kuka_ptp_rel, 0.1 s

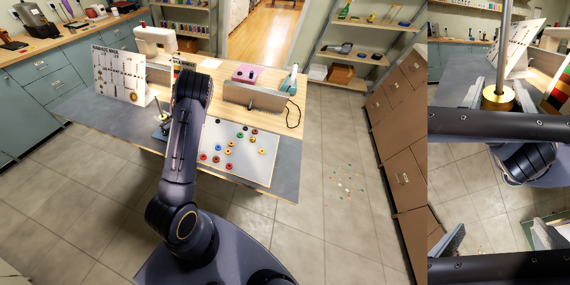R joints -32 -30 -3 104 -21 115 22, 179 -279 350, 0 0 -100, 0 100 0, 110. L joints 3 46 -41 115 -125 72 -7, 371 609 119, 12 99 0, 99 -12 0, 44. Torso joints 505. Camera 33 44 653, 51 36 -78, 57 -82 0

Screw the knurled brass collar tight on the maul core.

L: PTP_REL {A1 0.39, A2 -0.33, A3 -0.45, A4 1.02, A5 -3.18, A6 0.18, A7 1.72}
L: GRIP(33.6)
